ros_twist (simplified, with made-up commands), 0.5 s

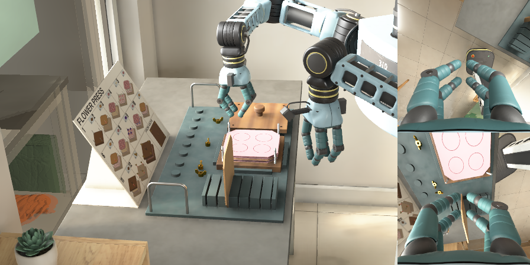R 421 -216 209, -3 7 -100, -83 56 6, 10, tips 19 -13 131, 19 13 131, -19 13 131, -19 -13 131. L 391 260 316, 0 0 -100, 0 -100 0, 8, tips 19 12 131, 19 -12 131, -19 -12 131, -19 12 131. Base. Camera 931 1372 1028, -21 -86 -47, -96 27 -5

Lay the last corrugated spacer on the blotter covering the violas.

right_twist: {linear: {x: 0.099, y: 0.183, z: -0.015}, angular: {x: -0.04, y: -0.02, z: 0.10}}
right_gripper: {position: 0.010}
right_thumb: {thumb_x: 0.000, thumb_y: 0.000, thumb_z: 0.000}
right_index: {index_x: 0.000, index_y: 0.000, index_z: 0.000}
right_middle: {middle_x: 0.000, middle_y: 0.000, middle_z: 0.000}
right_ring: {ring_x: 0.000, ring_y: 0.000, ring_z: 0.000}
left_twist: {linear: {x: 0.000, y: 0.002, z: -0.001}, angular: {x: 0.00, y: 0.00, z: 0.00}}
left_gripper: {position: 0.008}
left_thumb: {thumb_x: 0.000, thumb_y: 0.000, thumb_z: 0.000}
left_index: {index_x: 0.000, index_y: 0.000, index_z: 0.000}
left_middle: {middle_x: 0.000, middle_y: 0.000, middle_z: 0.000}
left_ring: {ring_x: 0.000, ring_y: 0.000, ring_z: 0.000}
cmd_vel: {linear: {x: 0.000, y: 0.000}, angular: {z: 0.000}}
